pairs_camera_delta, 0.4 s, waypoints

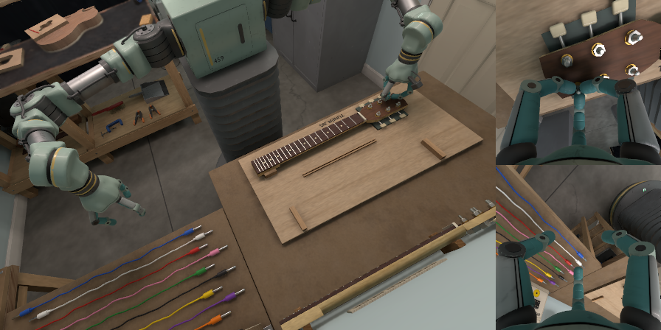R -346 126 672, 16 52 84, 69 -67 28, 80, tips 0 -48 147, 42 24 147, -42 24 147. L 522 -249 872, 8 59 80, -81 51 -29, 8, tips 0 11 132, 10 -7 132, -11 -5 132. Base. Camera 739, -16 -52 -84

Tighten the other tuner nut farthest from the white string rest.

R: position x=+1 y=+0 z=+0 rotation rx=+0.0 ry=+0.0 rz=+0.0 grip=-1 thumb thumb_x=+0 thumb_y=+0 thumb_z=+0 index index_x=+0 index_y=+0 index_z=+0 middle middle_x=+0 middle_y=+0 middle_z=+0 | L: position x=-2 y=-8 z=-13 rotation rx=+1.4 ry=+1.4 rz=-0.3 grip=+2 thumb thumb_x=+0 thumb_y=+1 thumb_z=+0 index index_x=+1 index_y=+0 index_z=+0 middle middle_x=-1 middle_y=+0 middle_z=+0 | base forward=+0 left=+0 turn_left=+0.0
